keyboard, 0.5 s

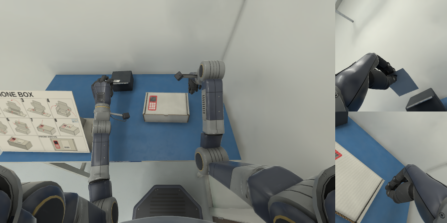R 118 498 471, 0 100 -2, -8 2 100, 0, tips 14 40 124, 22 49 125, 4 50 125, -13 51 122, -27 53 110. L -277 463 498, -7 31 95, 2 95 -31, 0, tips 17 -44 124, 24 -53 126, 4 -54 125, -12 -45 120, -27 -50 109. Base. Head 0 55. Camera 1444, 0 82 57, 100 0 0

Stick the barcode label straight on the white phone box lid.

L> a1 r1 s1 thumb -2 5 2 index 0 0 -1 middle 0 -1 0
